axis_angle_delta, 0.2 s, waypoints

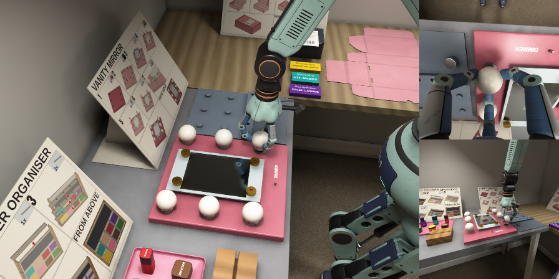R 402 -17 71, 1 -1 -100, 46 89 0, 41, tips 0 -29 146, 25 16 145, -24 14 146. Base. Camera 407 822 841, 12 -72 -68, -99 -17 1

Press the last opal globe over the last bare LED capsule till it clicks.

position: -0.2 0.1 -0.6; rotation: 0.37 0.91 -0.20 0.2; gripper: 2.6; thumb: 0.0 2.3 -1.0; index: -2.8 -1.8 -1.5; middle: 2.7 -1.6 -1.5
base: 0.0 0.0 0.0
